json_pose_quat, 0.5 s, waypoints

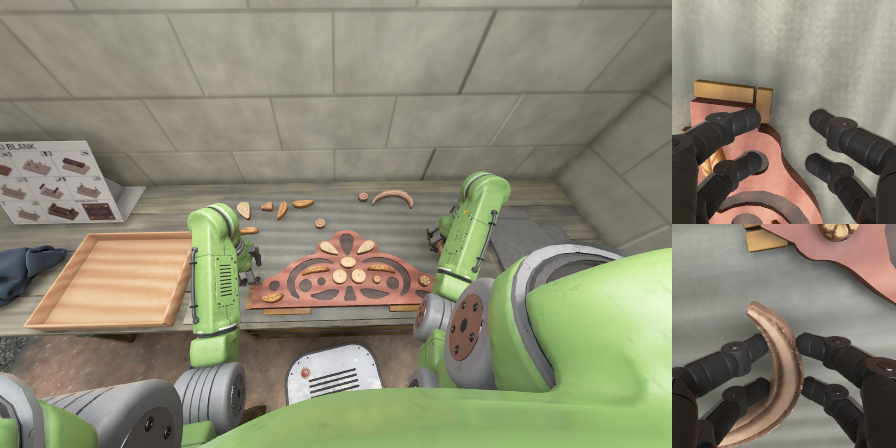R 369 -418 95, 0 1 -100, 31 95 1, 17, tips 18 -17 145, 18 16 145, -18 19 146, -18 -18 146. L 409 177 89, 0 0 -100, 100 -9 0, 33, tips 19 25 146, 18 -24 147, -18 -24 147, -18 25 147. Base. Camera 101 -16 727, 55 -12 -83, -21 -98 0
{"right": {"position": [0.369, -0.418, 0.095], "rotation": [0.000, -0.157, -0.988, -0.003], "gripper": 0.017, "thumb": [0.018, -0.017, 0.145], "index": [0.018, 0.016, 0.145], "middle": [-0.018, 0.019, 0.146], "ring": [-0.018, -0.018, 0.146]}, "left": {"position": [0.409, 0.177, 0.089], "rotation": [0.001, -0.737, -0.676, -0.001], "gripper": 0.033, "thumb": [0.019, 0.025, 0.146], "index": [0.018, -0.024, 0.147], "middle": [-0.018, -0.024, 0.147], "ring": [-0.018, 0.025, 0.147]}, "base": [0.000, 0.000, 0.000]}

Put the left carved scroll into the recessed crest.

{"right": {"position": [0.439, -0.263, 0.092], "rotation": [0.001, -0.124, -0.992, -0.001], "gripper": 0.003, "thumb": [0.019, -0.010, 0.143], "index": [0.018, 0.005, 0.141], "middle": [-0.018, 0.005, 0.141], "ring": [-0.018, -0.002, 0.140]}, "left": {"position": [0.482, 0.227, 0.085], "rotation": [-0.001, -0.601, -0.799, -0.004], "gripper": 0.034, "index": [0.018, -0.025, 0.146], "middle": [-0.018, -0.025, 0.147]}}
